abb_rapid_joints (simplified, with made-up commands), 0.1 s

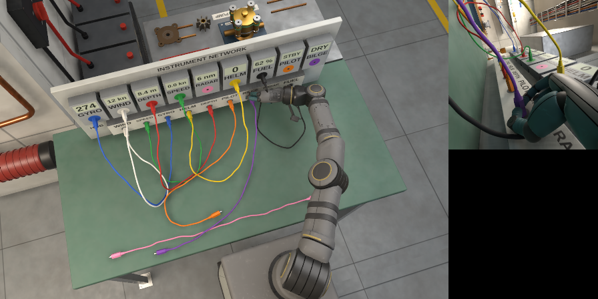R joints 41 88 51 35 32 77 -135, 644 -58 73, 55 56 -63, -5 77 64, 2, tips 19 28 90, 16 49 93, 6 38 53. Torso joints 579. Base. Camera 68 196 1181, 35 -10 -93, -29 -96 -1
MoveAbsJ [41.4,87.9,51.2,35.1,31.8,77.3,-134.9], v10, fine, tool0;
g_MoveTo 2.2;
Set_thumb [19.1,28.5,90.0];
Set_index [15.7,48.8,93.1];
Set_middle [5.7,37.6,52.7];
Set_torso [579.2];
Set_base [0.0,0.0,0.0];

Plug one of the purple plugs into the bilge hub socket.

MoveAbsJ [43.1,86.8,51.3,38.7,32.0,75.7,-135.8], v150, fine, tool0;
g_MoveTo 0.0;
Set_thumb [15.1,28.4,89.0];
Set_index [15.7,50.8,90.0];
Set_middle [5.7,37.6,57.7];
Set_base [0.1,0.0,0.0];
